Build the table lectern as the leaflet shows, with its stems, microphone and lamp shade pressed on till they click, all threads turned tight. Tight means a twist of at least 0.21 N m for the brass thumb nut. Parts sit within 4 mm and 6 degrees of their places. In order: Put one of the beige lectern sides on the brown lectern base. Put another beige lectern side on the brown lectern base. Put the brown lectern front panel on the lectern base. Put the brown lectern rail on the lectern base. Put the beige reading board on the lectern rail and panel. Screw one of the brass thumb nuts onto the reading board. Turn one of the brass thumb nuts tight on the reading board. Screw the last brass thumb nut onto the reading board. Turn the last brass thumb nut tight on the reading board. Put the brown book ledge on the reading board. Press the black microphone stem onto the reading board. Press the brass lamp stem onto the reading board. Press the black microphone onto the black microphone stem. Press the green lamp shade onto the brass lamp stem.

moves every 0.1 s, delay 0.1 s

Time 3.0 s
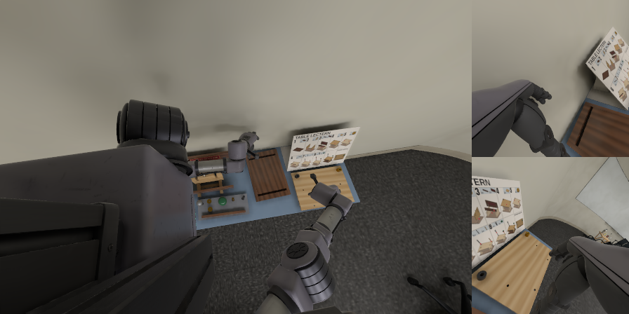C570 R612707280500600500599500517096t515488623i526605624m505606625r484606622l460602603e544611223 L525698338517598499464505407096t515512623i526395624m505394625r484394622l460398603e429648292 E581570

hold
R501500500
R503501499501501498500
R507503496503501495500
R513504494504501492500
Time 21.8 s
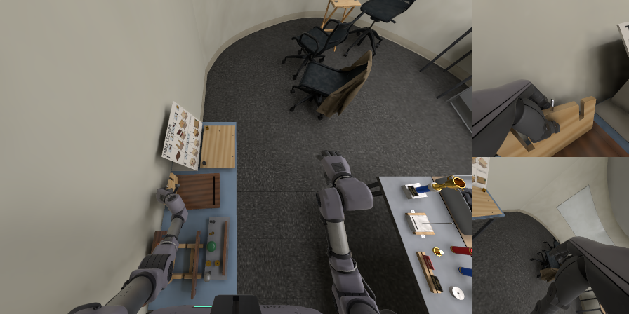C566 R593657305531593520487484598096t515488623i526605624m505606625r484606622l460602603e585647198 L397742300496591542599509492009t516468625i521443627m505445625r489447622l471450609e436652216 E500567

L500499500t499500500m500499500r500499500
L500497499t499502499i500498499m500497499r500497500l499497500
L500493499t499504499i501492499m500493500r499492500l499494500
L500488498t500506499i501489498m500491500r499488500l498490500
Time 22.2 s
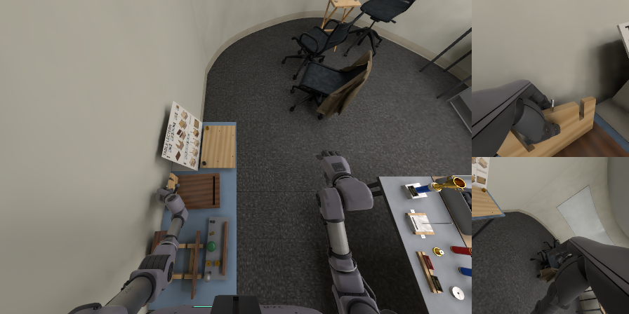C566 R593657305531593520487484598096t515488623i526605624m505606625r484606622l460602603e585647198 L396742300496591541599509492012t515469625i521442627m505443625r489446622l471448609e436652215 E500567

L500483497t500507500i501489499m500489501r499488500l497486501
L500474495t500508500i501491499m500489500r499488500
L500464494501499501500t500505500i500495500m500493500l498490501
L500452494l498493500
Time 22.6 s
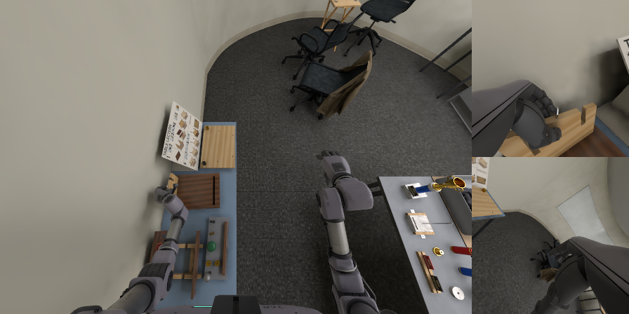C566 R593657305531593520487484598096t515488623i526605624m505606625r484606622l460602603e585647198 L396732298496591542599509492033t515477624i523429625m505430625r487431622l468433610e436653205 E500567

L501444496500500500500
L501438498
L500440500
L499444501
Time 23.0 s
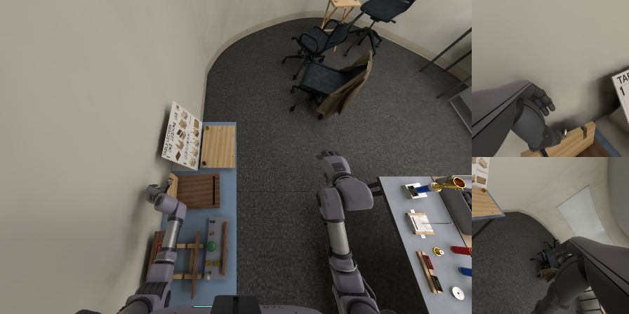C566 R593657305531593520487484598096t515488623i526605624m505606625r484606622l460602603e585647198 L397708297495591542599509492036t515479624i523427625m505428625r487428622l467427609e436652195 E500567

L500450501
L500459500
L500468500
L500482500
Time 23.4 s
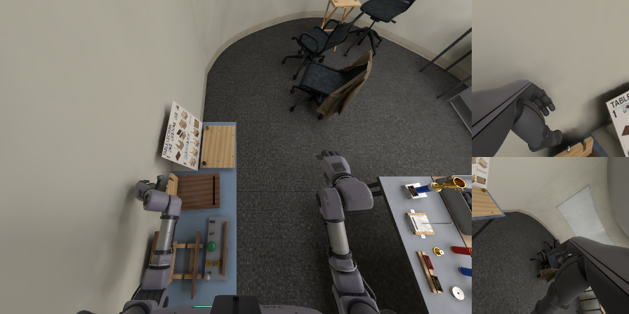C566 R593657305531593520487484598096t515488623i526605624m505606625r484606622l460602603e585647198 L397688297495591542599509492037t515479624i523427625m505428625r487428622l467427609e435652193 E500567

hold
L500500500
hold
hold
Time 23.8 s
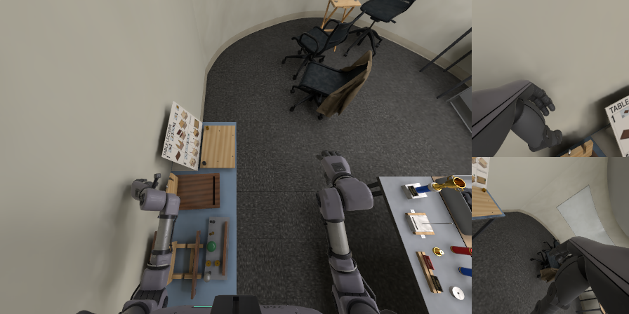C566 R593657305531593520487484598096t515488623i526605624m505606625r484606622l460602603e585647198 L397685297495591542599509492037t515479624i523427625m505428625r487428622l467427609e435652194 E500567

B496496505
B490489513
B483480523
B477472532
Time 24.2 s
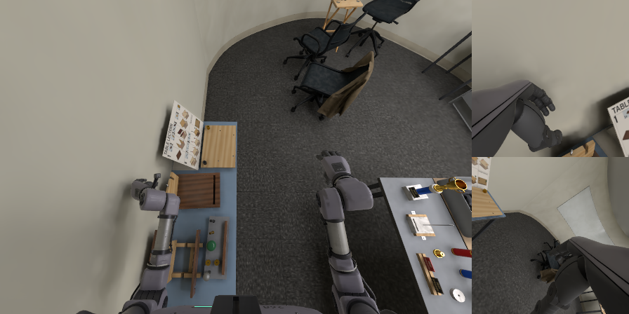C567 R591658306531593520486484598096t515488623i526605624m505606625r484606622l460602603e584648199 L395686296495591542599509493037t515479624i523427625m505428625r487428622l467427609e434652193 E500567

B472465541
B467459547
B463453554
B460450557
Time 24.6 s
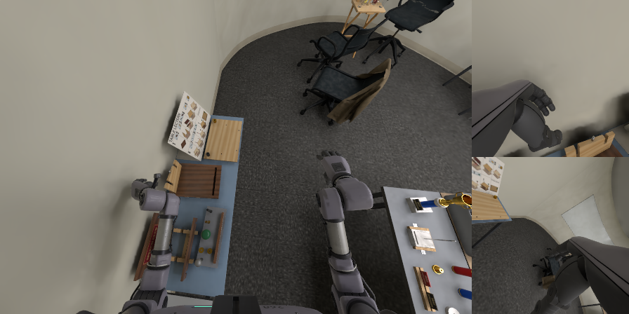C567 R595658301531593521483484597096t515488623i526605624m505606625r484606622l460602603e593648193 L399686286494591542600509496037t515479624i523427625m505428625r487428622l467427609e443652181 E500567

B458447561
B458446562
B459447561
B459449559
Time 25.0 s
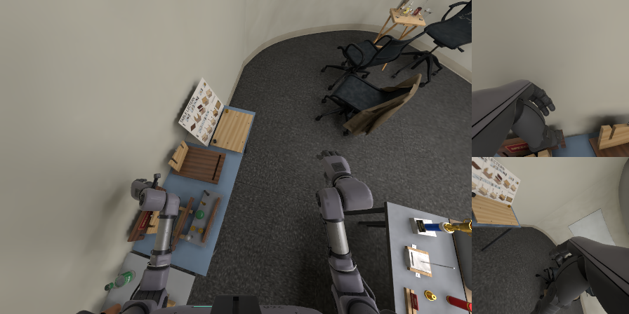C566 R594654306531593521483484597096t515488623i526605624m505606625r484606622l460602603e590645199 L399683291494591542600509496037t515479624i523427625m505428625r487428622l467427609e440649190 E500567

B461451556
B466457550
B469462545
B475469536
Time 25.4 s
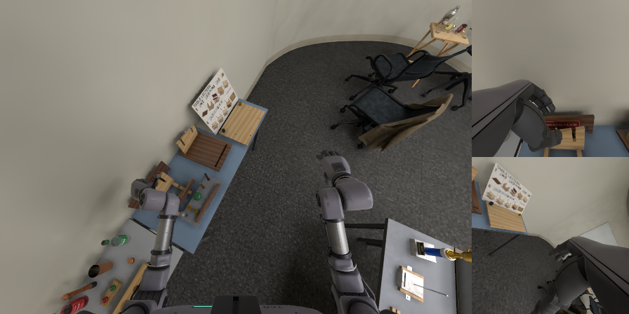C567 R593656305531593521483484597096t515488623i526605624m505606625r484606622l460602603e591646198 L398684290494591542600509496037t515479624i523427625m505428625r487428622l467427609e441650186 E500567

B480476528
R500499501501500500500 B487484518
R499500501 B494493509
hold
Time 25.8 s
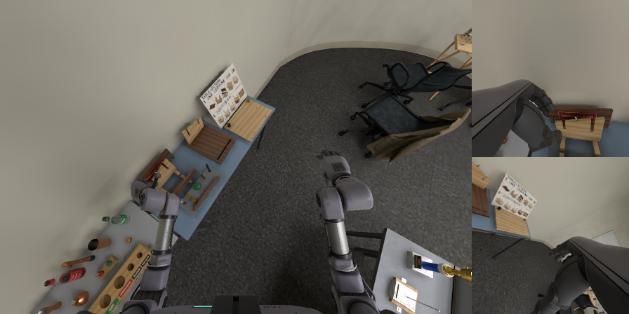C567 R594657302531593521486483598096t515488623i526605624m505606625r484606622l460602603e587648195 L398686293495591542599509493037t515479624i523427625m505428625r487428622l467427609e436652190 E500567

hold
hold
hold
hold
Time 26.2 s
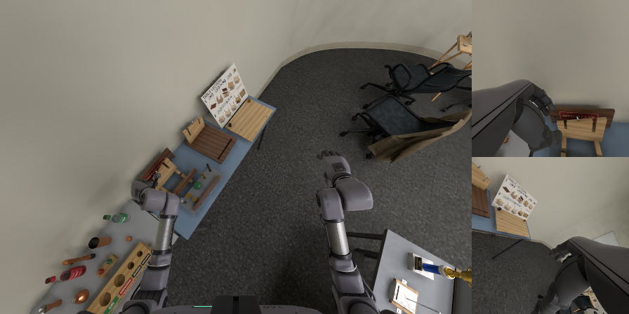C567 R593657303532593520487483598096t515488623i526605624m505606625r484606622l460602603e586648195 L397685295495591542599509492037t515479624i523427625m505428625r487428622l467427609e435652191 E500567

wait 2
R500503500e500503500 L500503500e500503500
R500508500e500508500 L500508500e500508500
R500513500e500514500 L500513500e500514500
R500517500e500518500 L500517500e500518500
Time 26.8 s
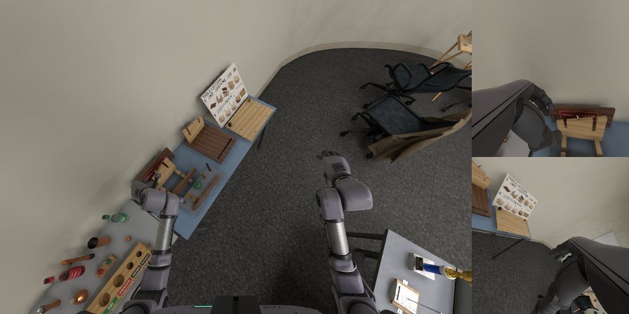C567 R593658303532593520487483598096t515488623i526605624m505606625r484606622l460602603e585648195 L397686295495591542599509492037t515479624i523427625m505428625r487428622l467427609e435652191 E500567

R500521500e499520500 L500521500e500520500
R500525500e498521498 L500525500e500521500
R500526500e498521498 L500526500e500521500
R500524500e499521499 L500524500e500521500
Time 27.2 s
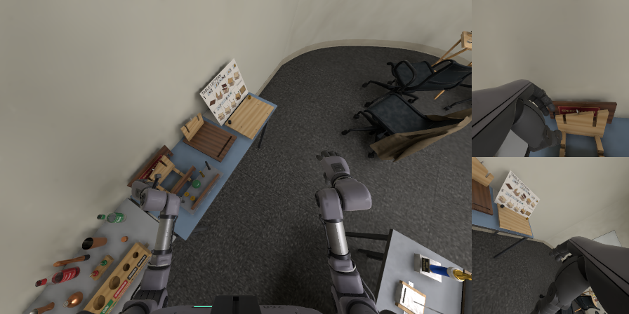C566 R595659304532593520487483598096t515488623i526605624m505606625r484606622l460602603e587647196 L399687296495591542599509492037t515479624i523427625m505428625r487428622l467427609e437651193 E500567

R500521500e500521500 L500521500e500521500
R500520500e500521500 L500520500e500521500
R500519500e501520500 L500519500e500521500
R500520500e500521500 L500520500e500521500
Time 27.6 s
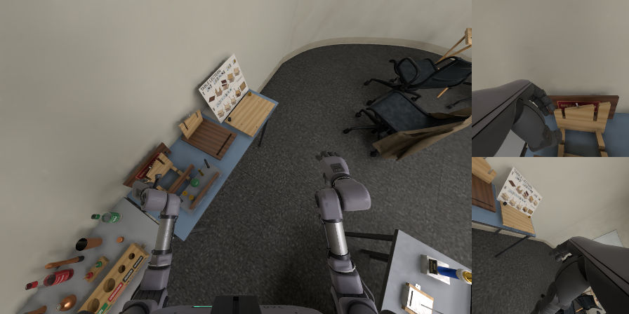C567 R598657305532593520487483598096t515488623i526605624m505606625r484606622l460602603e589646196 L402685297495591542599509492037t515479624i523427625m505428625r487428622l467427609e440650194 E500567

R500520500e500521500 L500520500e500521500
R500521500e500521500 L500521500e500521500
R500520500e501520500 L500520500e500520500
R500521500e500521500 L500521500e500521500
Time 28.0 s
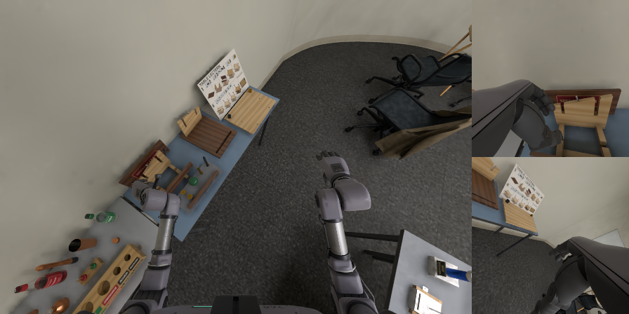C567 R592661303532593521487483598096t515488623i526605624m505606625r484606622l460602603e584650195 L396689295495591542599509492037t515479624i523427625m505428625r487428622l467427609e435654192 E500567

R500522500e500521500 L500522500e500521500
R500521500e500521500 L500521500e500521500
R500520500e500520500 L500520500e500520500
R500520500e500520500 L500519500e500520500
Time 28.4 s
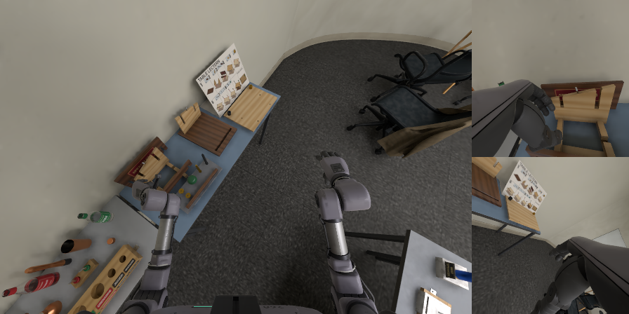C567 R593660304532593520487483598096t515488623i526605624m505606625r484606622l460602603e583647196 L397688298495591542599509492037t515479624i523427625m505428625r487428622l467427609e434651194 E500567

R500520500e500521500 L500520500e500521500
R500520500e500521500 L500520500e500521500
R500520500e500521500 L500521500e500521500
R500521500e500521500 L500521500e500521500
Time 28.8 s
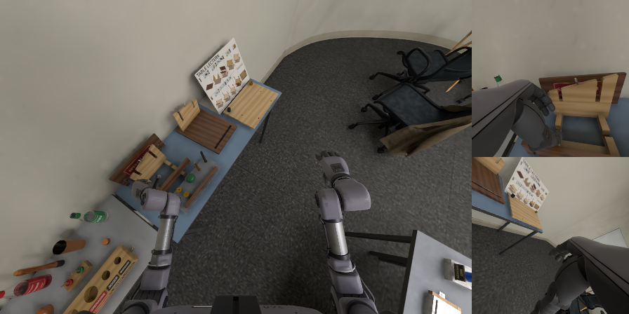C567 R589661301532593520487483598096t515488623i526605624m505606625r484606622l460602603e579650193 L393689295495591542599509492037t515479624i523427625m505428625r487428622l467427609e430654191 E500567

R500521500e500521500 L500521500e500521500
R500520500e501521500 L500520500e500521500
R500517500e502521502 L500517500e500521500
R500512500e503518503 L500512500e499519500
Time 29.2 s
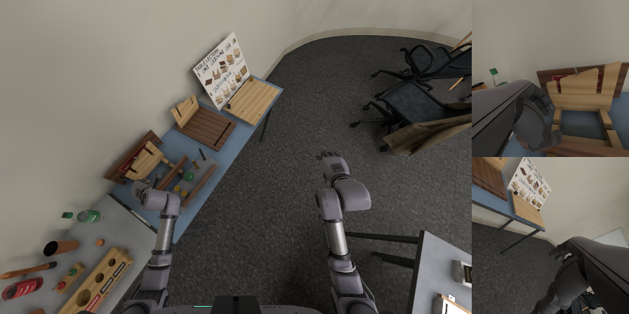C567 R595658305531593521486483598096t515488623i526605624m505606625r484606622l460602603e587647197 L399686296495591542599509493037t515479624i523427625m505428625r487428622l467427609e438651193 E500567

R500507500e502511502 L500507500e499511500
R500503500 L500503500
hold
hold
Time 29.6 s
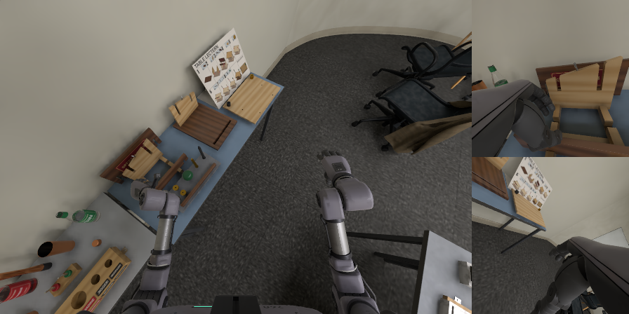C566 R592657304532593521487483598096t515488623i526605624m505606625r484606622l460602603e585647197 L396685296495591542599509493037t515479624i523427625m505428625r487428622l467427609e434652193 E500567

hold
L498489503500502500500
L495476507499504499500
L490466511499506499500
L487461515499508499500
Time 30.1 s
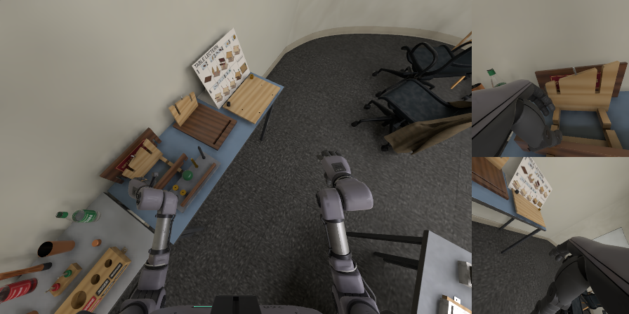C566 R592657304532593520487483598096t515488623i526605624m505606625r484606622l460602603e585648197 L395679298497591541599508489037t515479624i523427625m505428625r487428622l467427609e429651195 E500567

L484457521498512498500
L481457527497516498500
L475467535497520499500
L471482539497522499500
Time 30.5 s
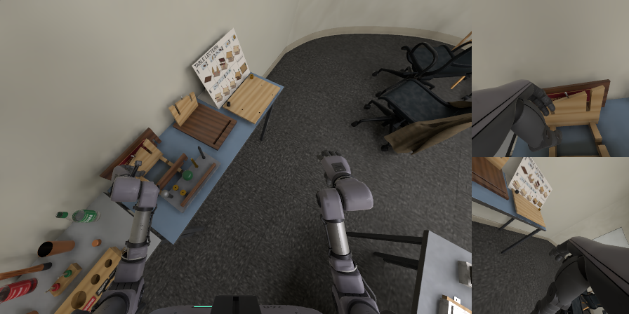C566 R592657305531593521487483598096t515488623i526605624m505606625r484606622l460602603e585647197 L388661308507592538595505469037t515479624i523427625m505428625r487428622l467427609e406645205 E500567

L472501536498520499500
L477516529500516499500
L485525519501511499500
L490525512501507500500
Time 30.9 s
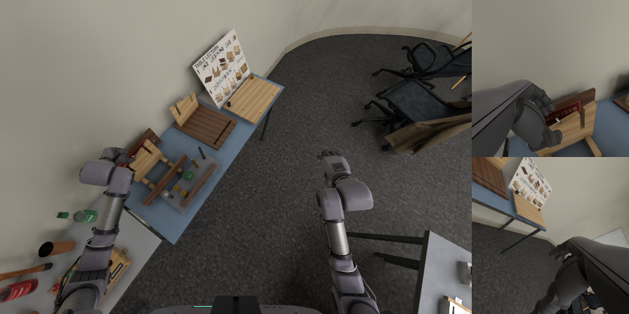C566 R592657304532593521487483598096t515488623i526605624m505606625r484606622l460602603e585648197 L378663322518593532583503444037t515479624i523427625m505428625r487428622l467427609e393637212 E500567

L496516505
L499508502500501500500
L500502500
hold
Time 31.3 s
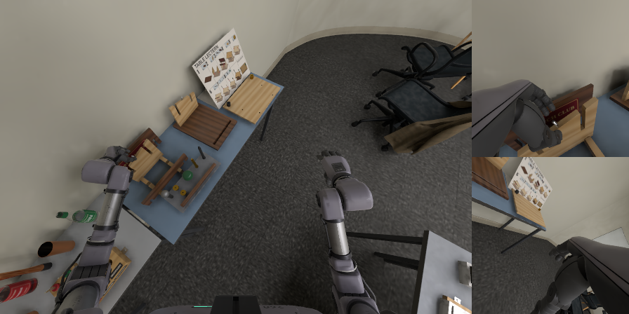C566 R592657304532593520487483598096t515488623i526605624m505606625r484606622l460602603e584648197 L376668324520593531580503440037t515479624i523427625m505428625r487428622l467427609e394638212 E500567

L500502500
L501511502
L502520504
L503524504
